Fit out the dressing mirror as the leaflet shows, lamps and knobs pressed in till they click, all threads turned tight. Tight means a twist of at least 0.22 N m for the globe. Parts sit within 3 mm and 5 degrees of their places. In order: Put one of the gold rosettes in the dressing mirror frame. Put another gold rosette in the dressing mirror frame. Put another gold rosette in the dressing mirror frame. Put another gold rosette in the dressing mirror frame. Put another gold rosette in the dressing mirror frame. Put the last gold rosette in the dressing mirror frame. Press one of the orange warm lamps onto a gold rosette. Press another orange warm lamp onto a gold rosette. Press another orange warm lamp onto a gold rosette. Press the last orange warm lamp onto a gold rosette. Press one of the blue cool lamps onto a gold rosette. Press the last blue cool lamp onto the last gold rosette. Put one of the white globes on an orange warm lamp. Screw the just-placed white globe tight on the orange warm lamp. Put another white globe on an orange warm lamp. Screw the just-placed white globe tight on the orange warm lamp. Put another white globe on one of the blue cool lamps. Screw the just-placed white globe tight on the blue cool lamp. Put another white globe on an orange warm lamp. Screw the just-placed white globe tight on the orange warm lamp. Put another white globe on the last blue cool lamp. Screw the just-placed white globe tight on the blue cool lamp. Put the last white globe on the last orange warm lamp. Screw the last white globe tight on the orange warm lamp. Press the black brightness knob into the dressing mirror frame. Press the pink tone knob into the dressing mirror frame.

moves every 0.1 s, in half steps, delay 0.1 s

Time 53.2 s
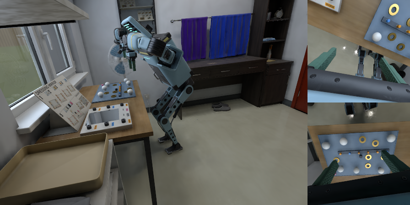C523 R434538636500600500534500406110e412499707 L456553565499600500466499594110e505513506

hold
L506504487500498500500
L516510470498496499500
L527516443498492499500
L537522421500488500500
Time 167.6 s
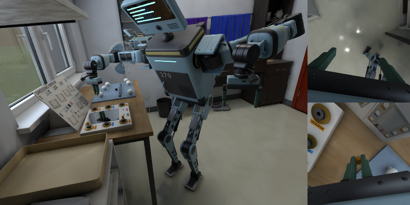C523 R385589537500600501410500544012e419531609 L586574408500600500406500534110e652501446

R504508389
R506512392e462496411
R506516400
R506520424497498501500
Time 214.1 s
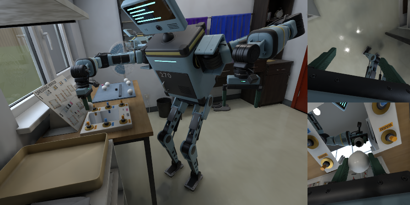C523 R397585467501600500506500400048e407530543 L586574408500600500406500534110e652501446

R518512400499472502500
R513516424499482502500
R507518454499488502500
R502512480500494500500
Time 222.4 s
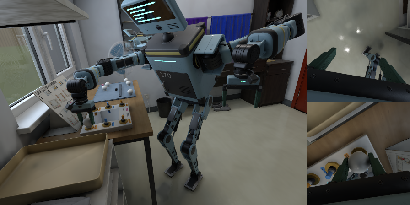C523 R401598443500600500402500518048e417537518 L586574408500600500406500534110e652501446

R503500502502606501500
R503500502502606501500
R503500502502606501500e499494497
R503500502503606499500
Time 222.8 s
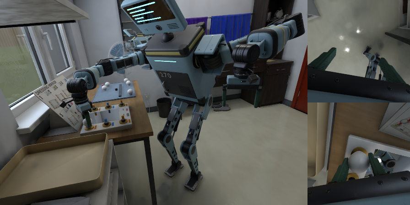C523 R401598443500600499444501583048e417538518 L586574408500600500406500534110e652501446

R504500501503606499500
R504500501503606499500
R504500501503606499500
R504500501503602499500
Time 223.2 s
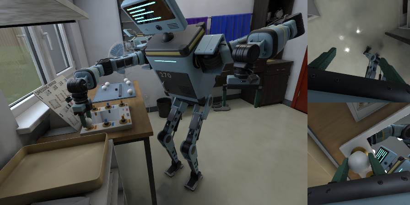C523 R401598443500600499519501598048e417537519 L586574408500600500406500534110e652501446

R504500501503584499500
R506500499501560498500
R506500499501532498500
R504500498501512498500
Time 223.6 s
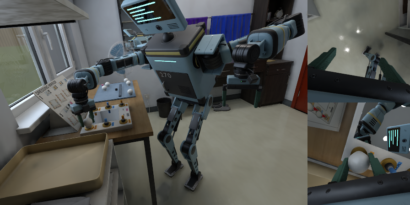C523 R401598443499600499573501569048e417537519 L586574408500600500406500534110e652501446

hold
hold
R504500498501476498510
R504500498499450497500
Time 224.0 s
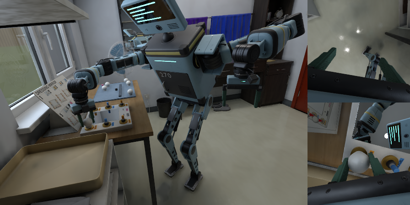C523 R401598443499600500576501564048e417537519 L586574408500600500406500534110e652501446

R504500498499424497500
R499500502501406498500
R499500502500396500500
R500500500500394500500
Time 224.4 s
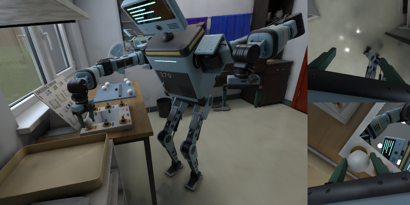C523 R401598443500600500525500597058e417538518 L586574408500600500406500534110e652501446

R500500500500394500500
R500500500500394500500
R500500500498394499500
R500500500498394499500
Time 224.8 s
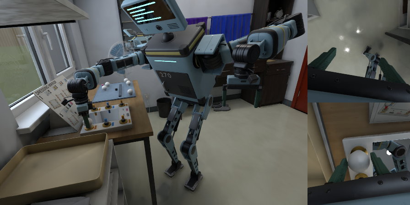C523 R401598443500600500458500591058e417538518 L586574408500600500406500534110e652501446

R500500500500394500500
R500500500500394500500
R500500500500394500500
R500500500500394500500
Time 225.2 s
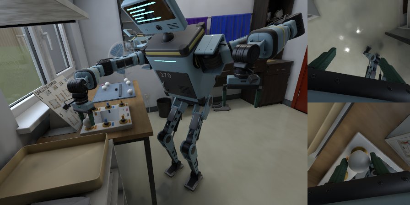C523 R401598443500600500406500535058e417538518 L586574408500600500406500534110e652501446

R500500500500394500500
R500500500498394499500
R500500500499394497500
R500500500501394498500
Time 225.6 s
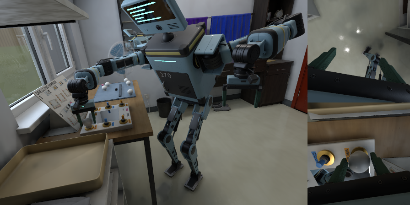C523 R401598443500600500409500458058e417538519 L586574408500600500406500534110e652501446

R501500498500394500500
R500500500500394500500
R499500502498394499500
R500500500498398499500
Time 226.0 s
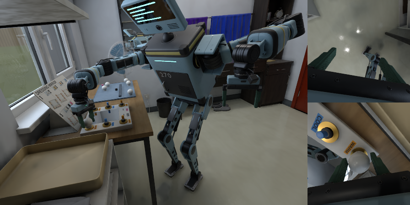C523 R401598443500600500466500406058e417538518 L586574408500600500406500534110e652501446

R500500500500416500500
R500500500500442500485
R500500500500490500500
R500500500500534500500
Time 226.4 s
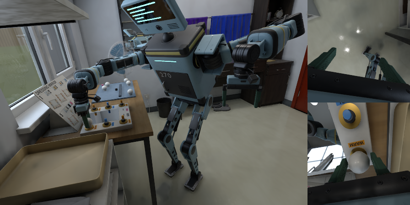C523 R401598443500600500527500404058e417538518 L586574408500600500406500534110e652501446

R500500500500572500500e499494497
R500500500502596501500
R500500500502604501500
R499500502500606500500
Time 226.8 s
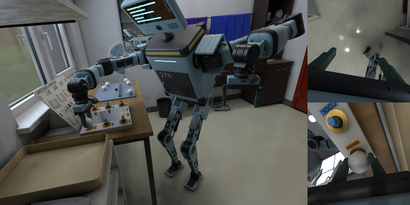C523 R401598443500600500482500402048e417537518 L586574408500600500406500534110e652501446

R501500503500606500500
R501500503500606500500
R501500503502606501500
R501500503502606501500
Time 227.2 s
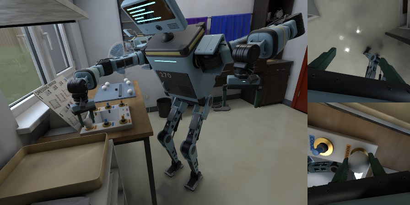C523 R401598443500600499418500443048e417537518 L586574408500600500406500534110e652501446

R501500503500606500500
R501500503500608500500
R502500504503606499500e501494498
R502500504503606499500
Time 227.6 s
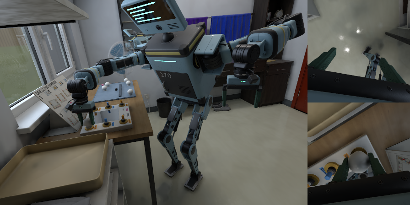C523 R401598443500600499402500519048e417538518 L586574408500600500406500534110e652501446

R503500502502606501500
R503500502502606501500
R503500502502606501500
R503500502503606499500
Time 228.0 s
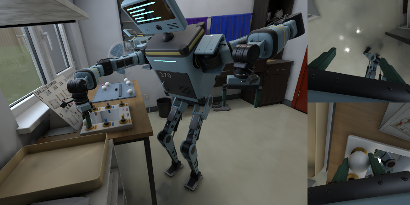C523 R401598443500600499444500583048e417537518 L586574408500600500406500534110e652501446

R503500502501604498500
R503500502501606498500
R503500502503608499500
R504500501503602499500
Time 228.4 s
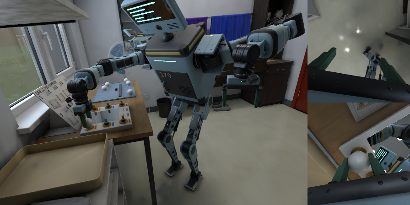C523 R401598443500600499519501598048e417538519 L586574408500600500406500534110e652501446

R504500501503584499500e502494497
R504500501501562498500
R503500499501534498500
hold
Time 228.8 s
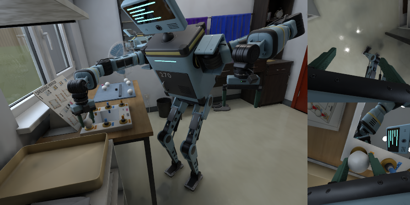C523 R401598443500600500572500570049e417537518 L586574408500600500406500534110e652501446

hold
R501500503500504500514
hold
hold
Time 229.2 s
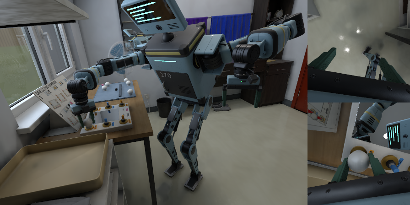C523 R401598443500600500575500566051e417537518 L586574408500600500406500534110e652501446

R500500500500500500500
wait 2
R500496500
R500478500
R499458502
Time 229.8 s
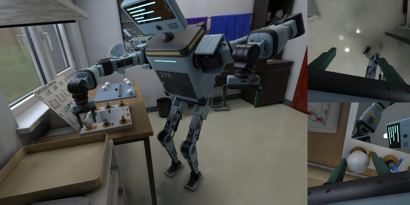C523 R401598443500600500576500565063e417536518 L586574408500600500406500534110e652501446

R498442503500498500500
R497440515500496500500
R492450543500490500500
R487468576500486500500
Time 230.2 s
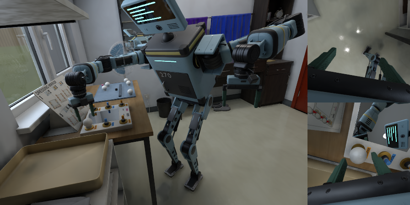C523 R401586446500600500574500567063e414531524 L586574408500600500406500534110e652501446

R482482600500480500500
R483492610500474500500
R483498612500468500500
R483500610501464498500
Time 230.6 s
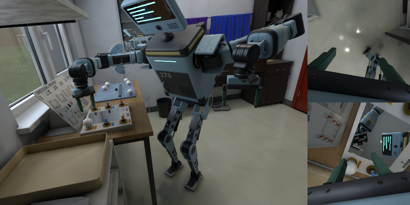C523 R398583464500600500565501576063e407529541 L586574408500600500406500534110e652501446

R482502611501462498500
R482500611501462498500e498494608
R482500614502462501500
R483498612502462501500
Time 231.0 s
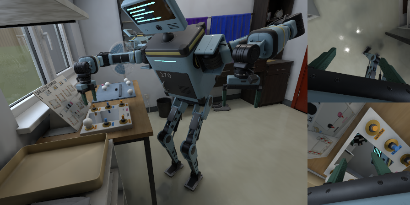C523 R394583488500600499541501591063e404529564 L586574408500600500406500534110e652501446

R483498610501464498500
R482500611501464498500
R482500611502462501500
R483498612502462501500
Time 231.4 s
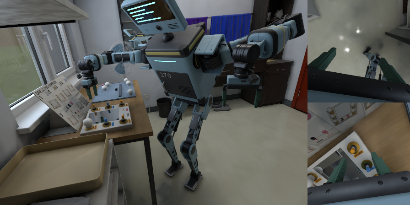C523 R390583512500600499515501599063e408530587 L586574408500600500406500534110e652501446

R484498611501462498500
R482500611501462498500
R482500611503462499500
R482498611503462499500
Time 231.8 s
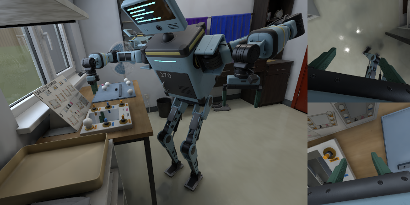C523 R386583536500600499486501599063e417530607 L586574408500600500406500534110e652501446

R483498612501462498500
R483498612500464500500
R482500611502462501500
R482500611503462499500e551506545 Le500498500
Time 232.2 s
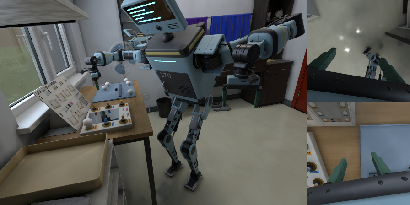C523 R382583560500600499460501591063e429530621 L586574408500600500406500534110e652501446

R483498610501462498500e547508537
R483498612501462498500e547506535
R484500611501462498500e541504528
R484498611500462500500e539500524
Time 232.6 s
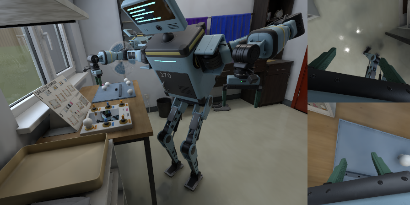C523 R378583584500600500436501576063e439531630 L586574408500600500406500534110e652501446

R483498612502462501500e532498520
R483500612503462499500e524502514
R482502611501464498500e516502509
R484508608501468498500e507500505
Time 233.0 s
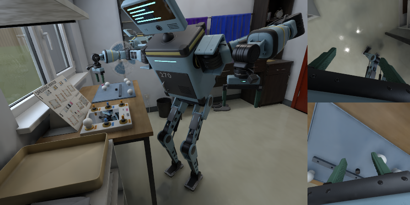C523 R374583608500600500417500556063e446531634 L586574408500600500406500534110e652501446

R486528595500474500500e503502502
R489548575500480500500e500504500
R493554546502486501500e498504499
R496546519502490501500e498504499
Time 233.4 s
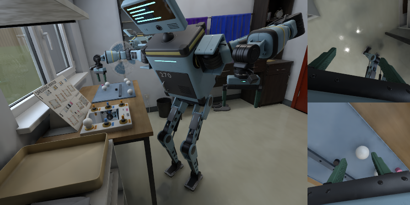C523 R371590630500600499407501538063e447532635 L586574408500600500406500534110e652501446

R499528504e498502499
Re500500500
hold
hold
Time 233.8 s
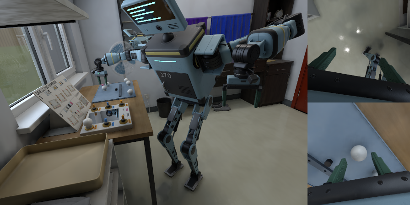C523 R370595631500600500406500535063e447532635 L586574408500600500406500534110e652501446

R499514502
R501532503
R501544503
R500548500500498500500
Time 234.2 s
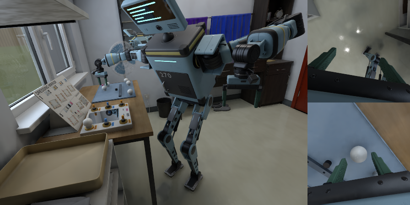C523 R370599631500600500406500535063e446532635 L586574408500600500406500534110e652501446

R500540500e494510498
R500528500e498508499
R500514500e497504501
Re498502499
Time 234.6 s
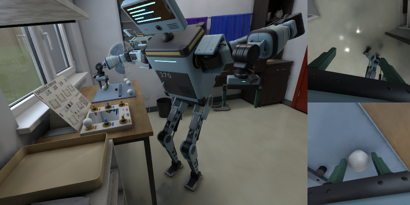C523 R370607631500600500406500534063e445534634 L586574408500600500406500534110e651501446

hold
hold
hold
R500500500500500500478
hold
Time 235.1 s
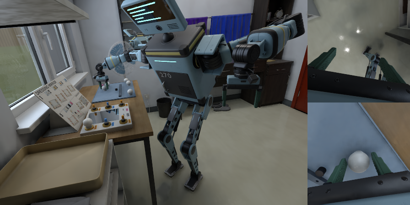C523 R370608631500600500406500534063e445534634 L586574408500600500406500534110e652501446

hold
hold
hold
hold
R501480498500498500504
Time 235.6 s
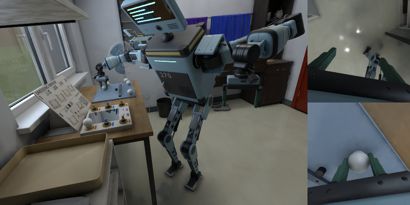C523 R370608631500600500406500534048e445534634 L586574408500600500406500534110e652501446

R502456494500494500500
R508432481500486500500
R515420464501480498500e518490510
R524426441501472498500e518498510
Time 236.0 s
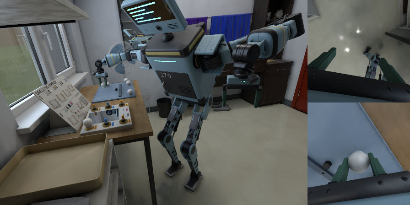C523 R371597629500600500404500527048e447533635 L586574408500600500406500534110e652501446

R532440422498466499500
R538460410498458499500
R541474402499454497500
R540486399499452497500e500502500
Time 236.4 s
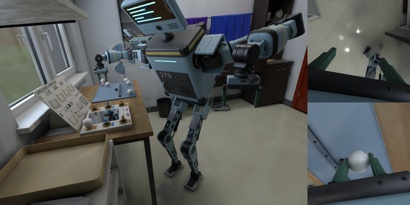C523 R379585612500600500400500500048e451531637 L586574408500600500406500534110e651501446

R540496399498450499500e491508496
R542500397498450499500e486502493
R542500397498452499500e480498491
R542502400499452497500e473502486
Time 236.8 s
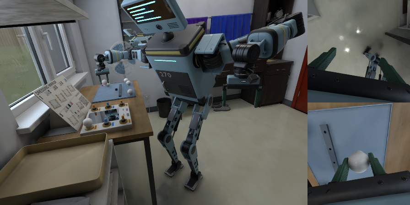C523 R388584590500600501407500464048e450531637 L586574408500600500406500534110e652500446

R542500397498452499500e465500481
R542504400499452497500
R540500399498452499500
R542502397498452499500
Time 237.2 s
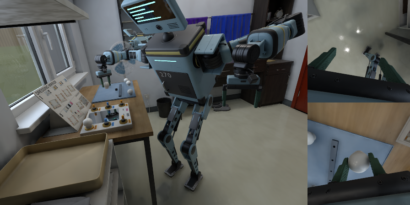C523 R397584569500600501426501433048e443531632 L586574408500600500406500534110e651501446

R542502400498452499500
R542500400498452499500
R542500400498452499500
R543502399498450499500
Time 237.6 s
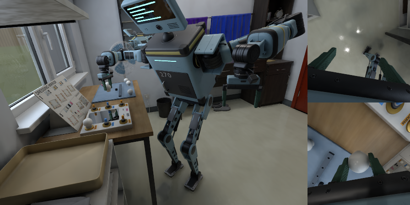C523 R408584544500600500459500409048e427530619 L586574408500600500406500534110e652501446

R542500397498452499500
R542500397500452500500
R542500400500452500500e441498406
R542500400498452499500e449494397
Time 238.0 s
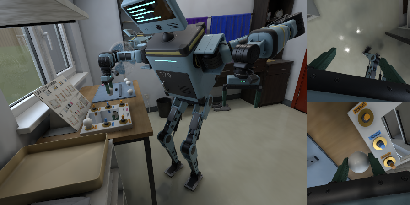C523 R416584525500600501490501401048e416530605 L586574408500600500406500534110e652501446

R542500400498452499500e456494394
R543500399498452499500
R542500400498452499500
R542500400498452499500
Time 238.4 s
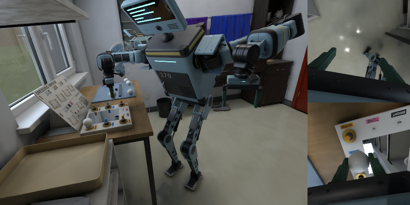C523 R425584504500600500526500403048e407529581 L586574408500600500406500534110e651501446

R542502400500452500500
R542502400500452500500e499496385
R542502400498452499500e507494391
R542502400497456501500
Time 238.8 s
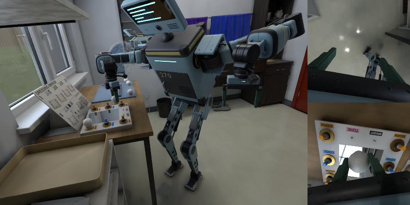C523 R435584483500600501558500419048e405529556 L586574408500600500406500534110e652501446

R544504401497460501500
R543506403498468499500
R538510410500476500500
R528514432500482500500
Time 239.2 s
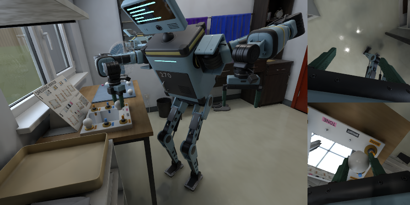C523 R444585462501600500578500438048e410530533 L586574408500600500406500534110e651501446

R519516455498488499500
R509510480
hold
R499500502499500502500
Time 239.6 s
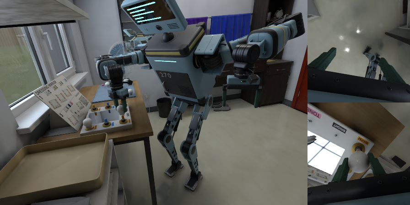C523 R448587453501600500583499444048e414532523 L586574408500600500406500534110e651501446

hold
hold
R500512500
R501524503
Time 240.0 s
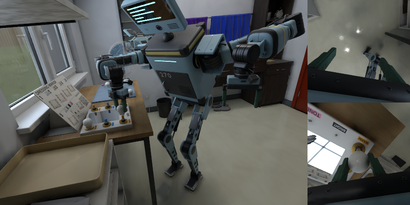C523 R447588453500600500583500444048e414532523 L586574408500600500406500534110e652501446

R501532503
R502532501
R501530498
R500524500
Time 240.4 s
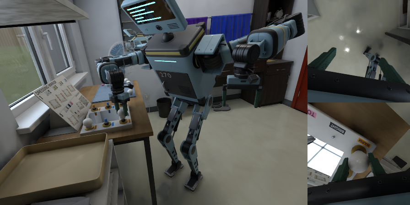C523 R448595454500600500583500444048e415536523 L586574408500600500406500534110e652501446

R500518500
R500514500500504500500
R500508500500522500500
R500506500501546498500e500498500
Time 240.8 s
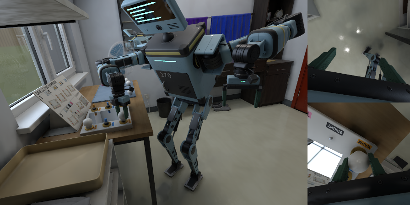C523 R448597454500600500581500441048e415537523 L586574408500600500406500534110e652501446

R500506500501574498500
R499506502501594498500
R499506502500604500500
R499506502502606501500
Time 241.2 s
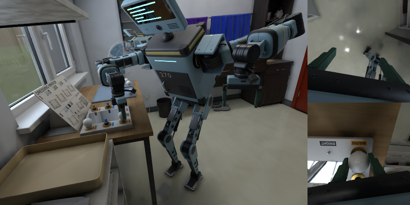C523 R448598453500600500537500407048e415537523 L586574408500600500406500534110e652501446

R499506502503608499500
R499506502501608498500e500502500
R498506503501608498500
R498506503503608499500
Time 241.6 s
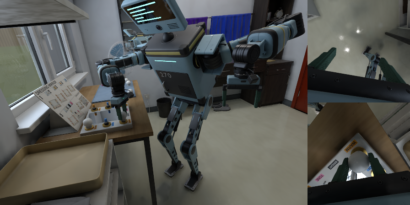C523 R448598453500600499460499409048e415538523 L586574408500600500406500534110e652501446

R499506504503608499500
R499506504504606498500
R499506504502606497500
R499506504502608497500e499504502
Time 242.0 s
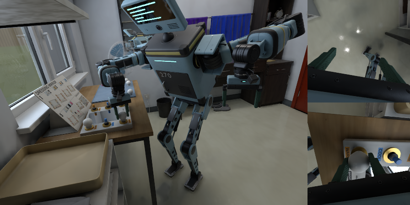C523 R448598453499600499407499463048e415540523 L586574408500600500406500534110e652501446

R499506504502608497500
R501506506502608497500
R501506506502608497500
R502504504502606497500
